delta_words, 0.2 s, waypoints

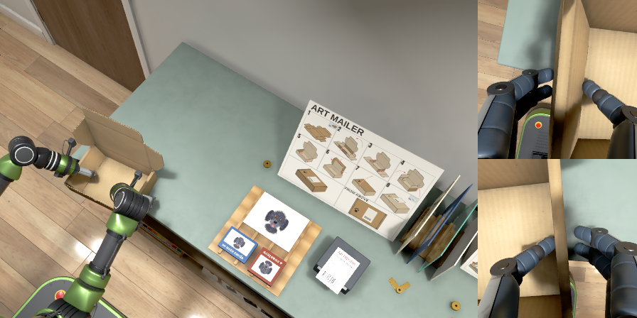R -319 1381 547, 17 93 34, 89 0 -45, 21, tips 0 -10 146, 12 28 147, -12 28 147. L -520 1384 649, 20 93 32, 90 -4 -44, 34, tips 0 39 145, 12 -12 146, -12 -12 146. Base. Camera 2207, 0 90 44, 100 0 0

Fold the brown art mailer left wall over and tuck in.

R right 0 tipaway 0 close 4t500504500i500500500m500499500 L left 1 down 1 tipnear 2 tipright 5 close 34t500474494i500518492m500519491 B500500500
